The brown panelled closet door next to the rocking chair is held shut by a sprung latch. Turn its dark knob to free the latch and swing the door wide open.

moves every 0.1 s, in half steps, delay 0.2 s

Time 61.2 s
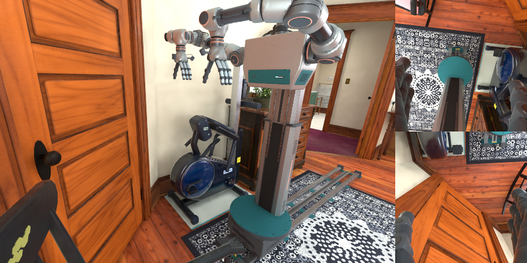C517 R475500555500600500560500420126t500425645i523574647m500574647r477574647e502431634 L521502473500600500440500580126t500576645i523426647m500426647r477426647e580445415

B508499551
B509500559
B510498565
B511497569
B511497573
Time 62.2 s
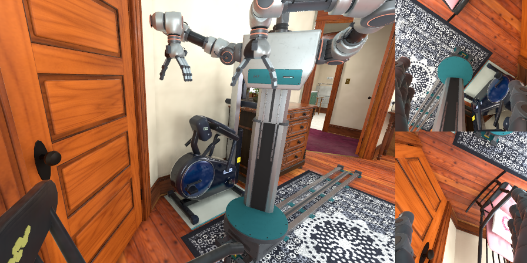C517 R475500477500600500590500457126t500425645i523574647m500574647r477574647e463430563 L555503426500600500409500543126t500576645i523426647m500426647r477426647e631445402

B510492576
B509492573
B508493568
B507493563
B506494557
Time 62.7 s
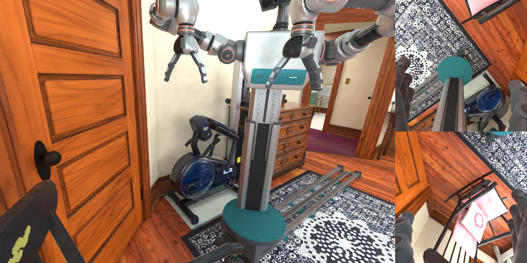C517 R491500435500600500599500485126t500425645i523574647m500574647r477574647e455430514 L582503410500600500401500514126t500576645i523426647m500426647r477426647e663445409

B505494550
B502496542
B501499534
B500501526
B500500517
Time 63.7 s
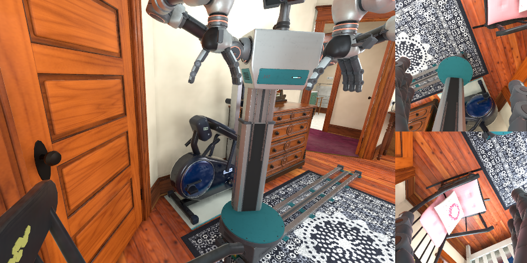C517 R514500408500600500600500509126t500425645i523574647m500574647r477574647e461430471 L608503405500600500400500491126t500576645i523426647m500426647r477426647e689445425

hold
R502502499 L502502499
R500510500e500510500 L500510500e500510500
R498522501e500522500 L498522501e500522500
R498534501e500534500 L498532501e500534500
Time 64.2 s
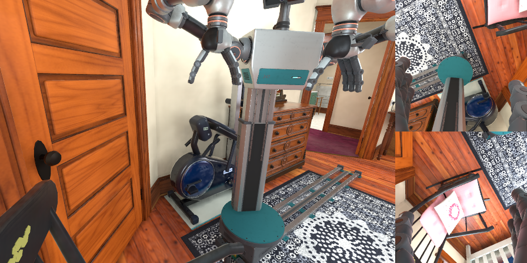C517 R514500408500600500600500509126t500425645i523574647m500574647r477574647e461431471 L608503405500600500400500491126t500576645i523426647m500426647r477426647e689445425

R499544498e500540500 L499542498e500540500
R502552499e500544497 L502554499e500548500
R502550499e499544498 L500552500e502548499
R500540500e500540500 L500540500e500540500
R498536501e500540500 L500536500e500536500
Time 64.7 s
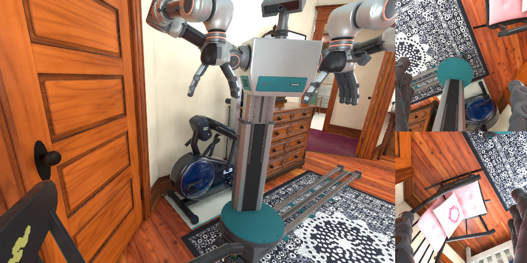C517 R514512408500600500600500509126t500425645i523574647m500574647r477574647e461440471 L608515405500600500400500491126t500576645i523426647m500426647r477426647e689454425

R498536501e500538500 L500534500e500536500
R500538500e500536500 L500538500e500538500
R502536499e500536500 L500538500e500538500
R500538500e500538500 L500538500e500538500
R500538500e500538500 L500536500e500538500
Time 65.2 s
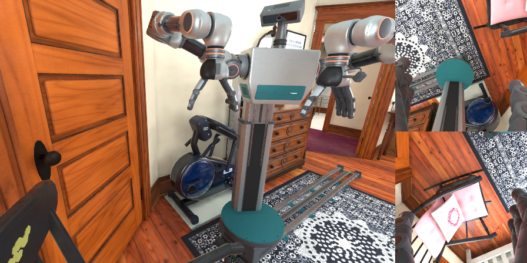C517 R514522408500600500600500509126t500425645i523574647m500574647r477574647e461451471 L608525405500600500400500491126t500576645i523426647m500426647r477426647e689465425

R500538500e500538500 L500536500e500538500
R500538500e500538500 L500538500e500538500
R500536500e500538500 L500538500e500536500
R500534500e500536500 L500536500e500536500
R500534500e501536502 L500532500e500534500
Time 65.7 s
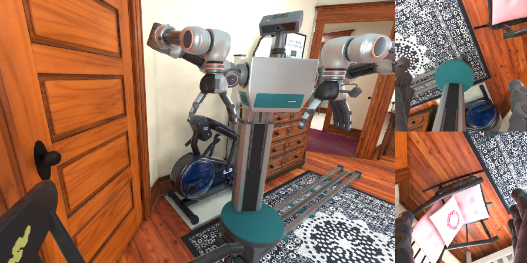C517 R514533408500600500600500509126t500425645i523574647m500574647r477574647e461461471 L608536405500600500400500491126t500576645i523426647m500426647r477426647e689476425

R500528500e501536502 L500526500e500532503
R500516500e501526502 L500516500e501522502
hold
hold
hold
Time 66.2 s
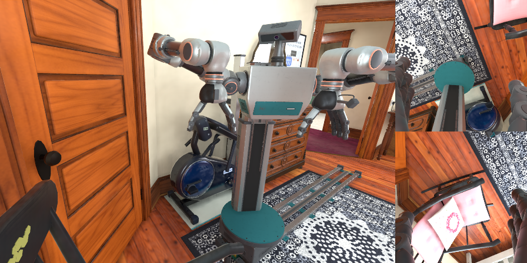C517 R514540408500600500600500509126t500425645i523574647m500574647r477574647e461471471 L608542405500600500400500491126t500576645i523426647m500426647r477426647e689485425

hold
hold
R496502501497500500500t500505500i500495500m500495500r500495500
R491502501492500499500t500510500i500490500m500490500r500490500
R481504501484500499500t500511500i500489500m500489500r500489500
R472508503478500497500t500510499i500489499m500489499r500489499
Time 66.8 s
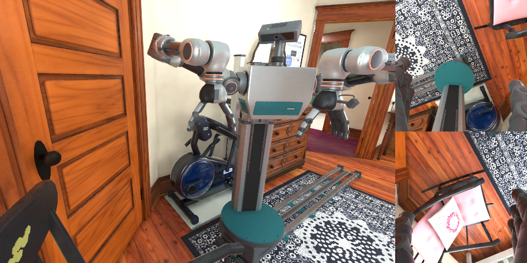C517 R513540408500600499600500509126t500425645i523573647m500573647r477573647e461471472 L608543405500600500400500491126t500576645i523426647m500426647r477426647e689485425

R462510503470502497500t500508499i500489499m500489499r500489499
R457512502466502498500t500507500i500489500m500489500r500489500
R458514501463500497500t500506500i500495500m500495500r500495500e475714551
R459514498464502499500t500507500i500494500m500494500r500494500e502722540
R451516501466506500500t500508500i500495500m500495500r500495500e527690544
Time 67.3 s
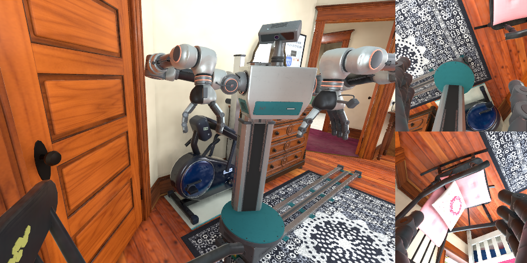C517 R505542408503597476600499509097t500440645i523555646m500555646r477555646e451496485 L608543405500600500400500491126t500576645i523426647m500426647r477426647e689485425

R451516501464508502500t500504500i500498500m500498500r500498500e539654553
R448516503462510503500t500511500i500492500m500492500r500492500
R448516503462510503500t500501500i500499500m500499500r500499500
R447518502464510504500t500503499
R444518501464512504500
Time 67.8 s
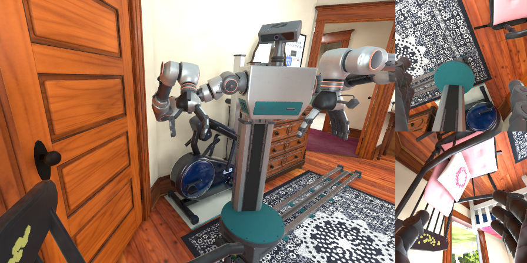C517 R493545407503582444600499505083t500448645i523549647m500549647r477549647e458546499 L608543405500600500400500491126t500576645i523426647m500426647r477426647e689485425

R441518501464514504500
R441518501465514506500
R441518501468516506500
R438520500468518506500
R437520499468522506500e576550539
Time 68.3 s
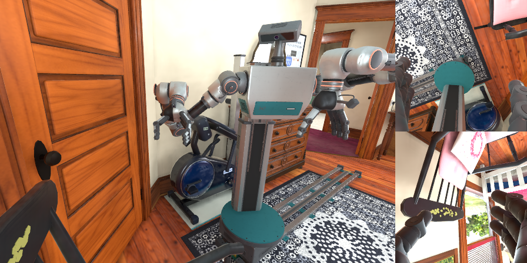C517 R477550406494559419600502494080t500451645i523548647m500548647r477548647e476570516 L608543405500600500400500491126t500576645i523426647m500426647r477426647e689485425

R437520499468524506500e576546526
R438520500469524508500e584552506
R437522499471526508500e580550491
R436520497476530508500e570540484
R436520497479532508500e564534476
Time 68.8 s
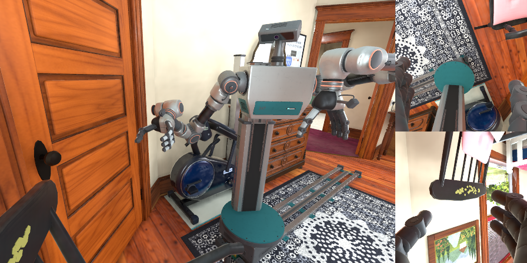C517 R460554406474532409596502474080t500451644i523548646m500548646r477548646e496584523 L608543405500600500400500491126t500576645i523426647m500426647r477426647e689485425

R439520498479534508500e561532465
R439518498481534509500e562530452
R440518497483536507500e563528437
R439518495485536506500e572526415
R442516495489538505500e585522389
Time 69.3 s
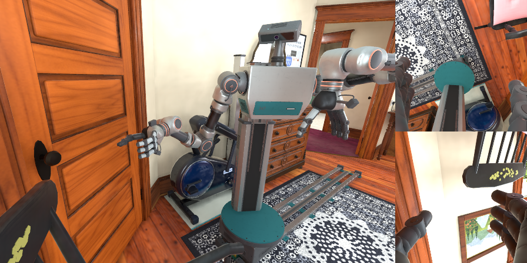C517 R442559405447512416585500447080t500451644i523548646m500548646r477548646e513593515 L608543405500600500400500491126t500576645i523426647m500426647r477426647e689485425

R445516496492538506500e589510371
R446516495494538505500e583494363
R446516495494540502500e573478360
R448514496495540504500e563464360
R449514495497540502500e550452362
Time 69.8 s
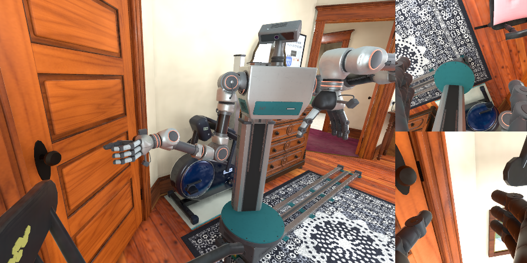C517 R426563404422500438562498422080t500451644i523548646m500548646r477548646e533597486 L608543405500600500400500491126t500576645i523426647m500426647r477426647e689484425

R451514494498542501500e536440367
R454514494500542500500e520432379
R454512494500540500500
R452512495502540499500
R453512497503540498500
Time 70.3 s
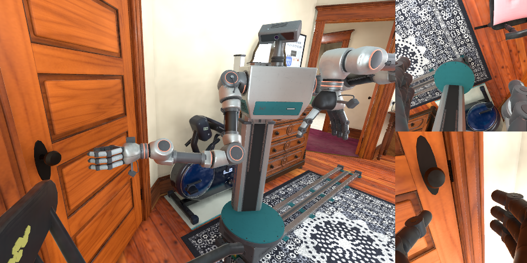C517 R412567403405497469531496405080t500451644i523548646m500548646r477548646e544584453 L608543405500600500400500491126t500576645i523426647m500426647r477426647e689485425

R458512496502538496500
R462510496502534496500
R466508498503530498500
R473506500503524498500e453474483
R480504500500518497500e461482491
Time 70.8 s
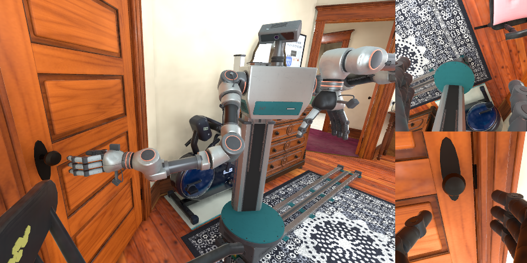C517 R401570402400499503497498400080t500451644i523548646m500548646r477548646e536568434 L608543405500600500400500491126t500576645i523426647m500426647r477426647e689485425

R487502499500512497500e472488496
R492500499502508499500
hold
hold
hold
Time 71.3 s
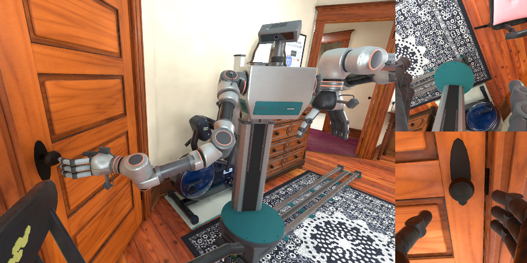C517 R396571402402500519481500402080t500451644i523548646m500548646r477548646e526564432 L608543405500600500400500491126t500576645i523426647m500426647r477426647e689485425

R491502501
R477502502t500502500i500497500m500497500r500497500e473504510
R456502505499498498500t500504500i500495500m500495500r500495500e451506521
R442502508i500495500m500495500r500495500e436504527
R435502510i500495500m500495500r500495500e425500530
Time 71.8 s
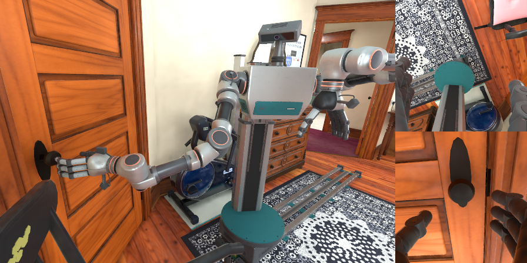C517 R392571402402500519481500402078t500451644i523547646m500547646r477547646e523564433 L608543405500600500400500491126t500576645i523426647m500426647r477426647e689485425

R437502509500498500500t500503500i500495500m500495500r500495500e423496534
R444500509i500495500m500495500r500495500e429490532
R450500509t500505500i500495500m500495500r500495500e436486527
R458500506t500505500i500495500m500495500r500495500e445484523
R466500505t500505500i500495500m500495500r500495500e455484520
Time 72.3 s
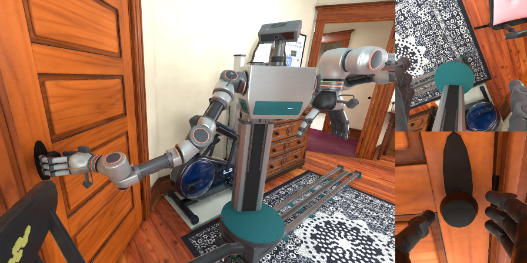C517 R376572404402500518482500402067t500455644i523540646m500540646r477540646e503563441 L608543405500600500400500491126t500576645i523426647m500426647r477426647e689484425

R478500504t500505500i500495500m500495500r500495500e471488514
R487500502t500505500i500495500m500495500r500495500e481494509
Rt500505500i500495500m500495500r500495500
Rt500505500i500495500m500495500r500495500
R500500500t500505500i500495500m500495500r500495500
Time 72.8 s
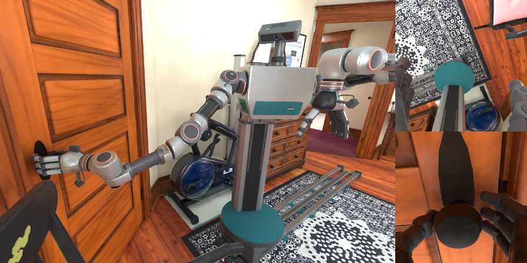C517 R369572406402500518482500402054t500462644i523533647m500533647r477533647e492560446 L608543405500600500400500491126t500576645i523426647m500426647r477426647e689485425

Rt500504500i500495500m500495500r500495500
Rt500504500i500495500m500495500r500495500
Rt500504500i500495500m500495500r500495500
Rt500504500i500495500m500495500r500495500
Rt500499500i500495500m500495500r500495500
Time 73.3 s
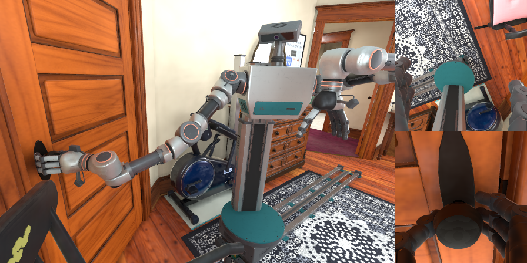C517 R369572406402500518482500402041t500467645i523526647m500526647r477526647e492560446 L608543405500600500400500491126t500576645i523426647m500426647r477426647e689485425

Ri500495500m500495500r500495500
Ri500495500m500495500r500495500
Ri500495500m500495500r500495500
Ri500495500m500495500r500495500
Ri500495500m500495500r500495500
Ri500495500m500495500r500495500
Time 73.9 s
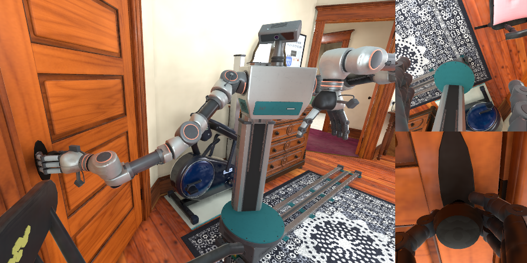C517 R369572406402500518482500402034t500467645i523518647m500518647r477518647e492560446 L608543405500600500400500491126t500576645i523426647m500426647r477426647e689485425

Ri500495500m500500499r500495500
Ri500495500m500501499r500495500
Ri500495500m500501500r500495500
Ri500495500r500495500
Ri500495500r500495500
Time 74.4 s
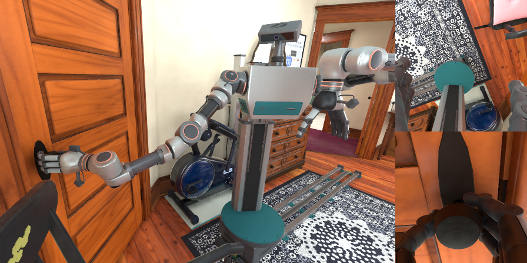C517 R369572406402500518482500402032t500466645i523511647m500516646r477511647e492560446 L608543405500600500400500491126t500576645i523426647m500426647r477426647e689485425

Rt500505499i500497499m500497499r500497499
Rt500519495i500492496m500490496r500492496
Rt500531490i500486493m500484494r500487493
Rt500532488i500485492m500483493r500486493
Ri500485493m500481493r500489495e493500508
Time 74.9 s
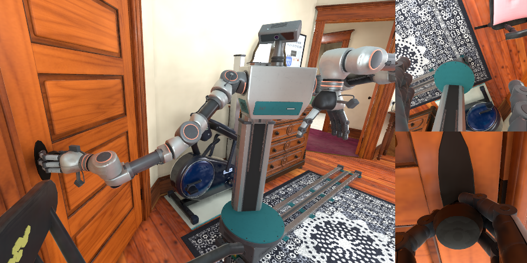C517 R369572406402500518482500402028t500470644i523505646m500515646r477505646e492560446 L608543405500600500400500491126t500576645i523426647m500426647r477426647e689485425

Rm500480492e483500515
Rr500493497e482498516
Ri500487494e482498513
Re482496513
Re482494513
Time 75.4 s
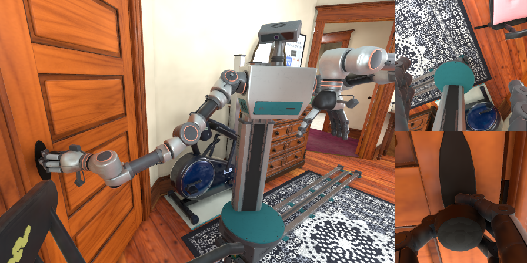C517 R369572406401500517483500401021t500475643i523502644m500513646r477498642e490560449 L608542405500600500400500491126t500576645i523426647m500426647r477426647e689484425

Re481494511
Re483492510
Re483492510
R501500494497502500500
R501502494484502502500e491492501
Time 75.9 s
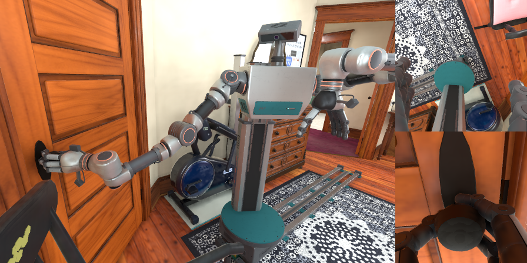C517 R369572406401500517483500401020t500475643i523502644m500513646r477498642e485560453 L608542405500600500400500491126t500576645i523426647m500426647r477426647e689485425

R501502494466502505500
R501502494441502511500
R501502494417502516500t500527489i500488495m500480492
R502502493409500517500
R502502493412500515500
